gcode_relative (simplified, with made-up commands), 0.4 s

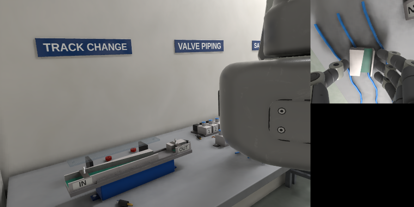R 165 -560 37, 0 0 -100, 64 -77 0, 60, tips 0 -43 175, 30 41 178, 0 41 178, -30 41 178. Base. Camera 111 346 361, 51 -84 -17, -86 -51 -7

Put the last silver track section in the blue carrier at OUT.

G91 G1 X-0.1 Y-0.2 Z-6.7 A0.0 B0.0 C0.0 S37.2
M100 (thumb) 0.0 15.6 -3.3
M100 (index) 0.0 -8.2 -1.4
M100 (middle) 0.0 -8.6 -1.4
M100 (ring) 0.0 -8.2 -1.4
